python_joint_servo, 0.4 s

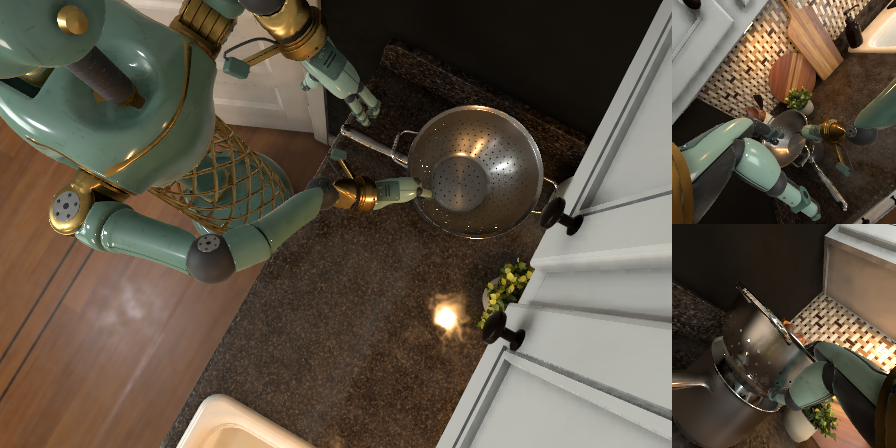R joints 106 -5 57 78 21 38 -67, 523 132 1052, 46 29 -84, 73 41 55, 0, tips 13 30 104, 17 41 105, 4 45 104. L joints 157 39 77 99 113 93 -122, 348 134 1280, 0 0 -100, -100 0 0, 81, tips 13 10 103, 18 -89 104, 3 -89 105. Torso joints 753. Camera 472 -83 1922, -6 10 -99, 87 49 -1
right.servo_j([1.851, -0.088, 0.987, 1.363, 0.368, 0.666, -1.164])
right.gripper.move(0.000)
right.move_thumb(0.013, 0.030, 0.104)
right.move_index(0.017, 0.041, 0.105)
right.move_middle(0.004, 0.045, 0.104)
left.servo_j([2.737, 0.674, 1.342, 1.727, 1.979, 1.616, -2.127])
left.gripper.move(0.081)
left.move_thumb(0.013, 0.010, 0.103)
left.move_index(0.018, -0.089, 0.104)
left.move_middle(0.003, -0.089, 0.105)
torso.move(0.753)

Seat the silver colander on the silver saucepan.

right.servo_j([1.808, -0.104, 0.970, 1.344, 0.331, 0.674, -1.141])
right.move_thumb(0.018, 0.047, 0.098)
right.move_index(0.017, 0.037, 0.104)
right.move_middle(0.004, 0.041, 0.102)
left.servo_j([2.739, 0.677, 1.342, 1.732, 1.980, 1.616, -2.126])
